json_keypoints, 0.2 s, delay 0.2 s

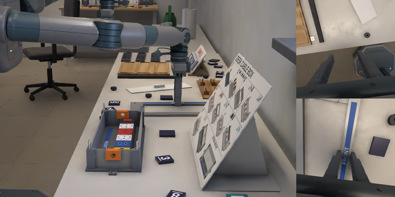R 747 20 12, 0 0 -100, -5 100 0, 28. L 444 337 179, 0 0 -100, 0 -100 0, 70. Base. Camera 669 -1714 533, -2 96 -28, 100 2 0
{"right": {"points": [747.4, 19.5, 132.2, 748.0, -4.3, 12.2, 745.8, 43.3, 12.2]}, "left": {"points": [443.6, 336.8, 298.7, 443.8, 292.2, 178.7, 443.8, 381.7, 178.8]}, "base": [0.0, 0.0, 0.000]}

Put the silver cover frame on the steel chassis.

{"right": {"points": [747.3, 19.3, 155.9, 747.0, 8.7, 35.9, 746.4, 29.7, 35.9]}, "left": {"points": [443.7, 336.6, 298.7, 443.9, 292.1, 178.6, 444.0, 381.6, 178.8]}}
